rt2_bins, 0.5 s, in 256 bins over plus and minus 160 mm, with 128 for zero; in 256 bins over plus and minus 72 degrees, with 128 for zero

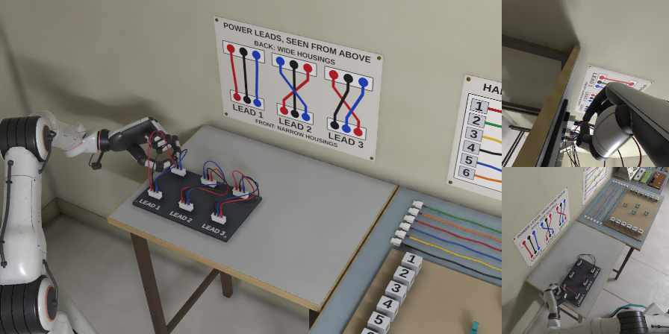R 625 311 845, 28 -90 -33, 95 23 21, 0, tips 25 55 155, 26 77 157, 10 64 89, -15 61 79, -31 60 72. Base. Camera -66 -1007 2030, 45 62 -64, 78 -62 -6

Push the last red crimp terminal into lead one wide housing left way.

0 129 127 127 128 128 128 255 128 129 128 128 128 128 128 128 128 128 128 128 128 128 128 128 128 128
